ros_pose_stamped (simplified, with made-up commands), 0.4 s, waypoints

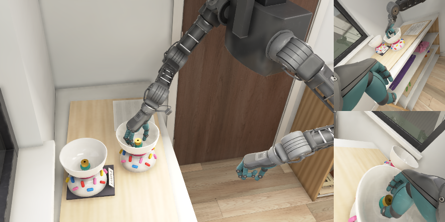R 578 39 130, 0 1 -100, 99 13 0, 43, tips 16 17 124, 23 75 125, 5 75 125, -10 40 64. L 320 448 212, 0 0 -100, -77 64 0, 30, tips 15 -25 124, 23 -69 126, 6 -69 125, -10 -40 66. Base. Camera 1007 1047 1183, -38 -68 -63, -89 45 4
right_pose: {position: {x: 0.5776, y: 0.0389, z: 0.1304}, orientation: {x: -0.658, y: -0.753, z: -0.004, w: 0.003}}
right_gripper: {position: 0.0427}
right_thumb: {thumb_x: 0.0160, thumb_y: 0.0174, thumb_z: 0.1244}
right_index: {index_x: 0.0225, index_y: 0.0750, index_z: 0.1252}
right_middle: {middle_x: 0.0053, middle_y: 0.0754, middle_z: 0.1253}
right_ring: {ring_x: -0.0097, ring_y: 0.0403, ring_z: 0.0638}
left_pose: {position: {x: 0.3202, y: 0.4478, z: 0.2122}, orientation: {x: 0.422, y: -0.907, z: 0.000, w: 0.002}}
left_gripper: {position: 0.0298}
left_thumb: {thumb_x: 0.0149, thumb_y: -0.0246, thumb_z: 0.1240}
left_index: {index_x: 0.0233, index_y: -0.0694, index_z: 0.1257}
left_middle: {middle_x: 0.0061, middle_y: -0.0693, middle_z: 0.1255}
left_ring: {ring_x: -0.0102, ring_y: -0.0402, ring_z: 0.0656}
base: {forward: 0.0000, left: 0.0000, turn_left: 0.000}

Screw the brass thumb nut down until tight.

right_pose: {position: {x: 0.5773, y: 0.0392, z: 0.1597}, orientation: {x: -0.658, y: -0.753, z: -0.004, w: 0.003}}
right_gripper: {position: 0.0549}
right_thumb: {thumb_x: 0.0153, thumb_y: 0.0114, thumb_z: 0.1243}
right_index: {index_x: 0.0240, index_y: 0.0815, index_z: 0.1252}
right_middle: {middle_x: 0.0063, middle_y: 0.0820, middle_z: 0.1253}
right_ring: {ring_x: -0.0098, ring_y: 0.0404, ring_z: 0.0650}
left_pose: {position: {x: 0.3204, y: 0.4477, z: 0.2124}, orientation: {x: 0.422, y: -0.907, z: 0.000, w: 0.002}}
left_gripper: {position: 0.0299}
left_thumb: {thumb_x: 0.0150, thumb_y: -0.0250, thumb_z: 0.1240}
left_index: {index_x: 0.0234, index_y: -0.0700, index_z: 0.1254}
left_middle: {middle_x: 0.0060, middle_y: -0.0698, middle_z: 0.1252}
left_ring: {ring_x: -0.0102, ring_y: -0.0404, ring_z: 0.0653}
base: {forward: 0.0001, left: -0.0001, turn_left: 0.000}
